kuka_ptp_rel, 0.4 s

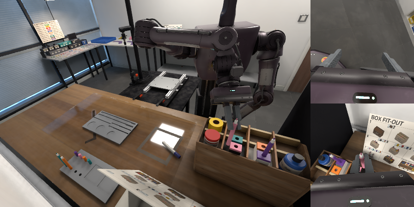R joints 121 34 -104 114 -72 -23 -14, 579 -90 1236, 75 3 -66, 4 -100 0, 11. L joints 19 8 -124 50 -68 -44 125, 17 271 614, -20 66 -72, 71 61 36, 110. Torso joints 834. Base. Camera 906 -270 1576, -79 -13 -60, -9 99 -10

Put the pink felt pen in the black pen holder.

R: PTP_REL {A1 0.02, A2 -3.30, A3 0.39, A4 -0.03, A5 1.23, A6 -0.63, A7 0.06}
R: GRIP(0.0)
L: PTP_REL {A1 -0.04, A2 -0.06, A3 -0.04, A4 -0.19, A5 0.15, A6 0.07, A7 -0.15}
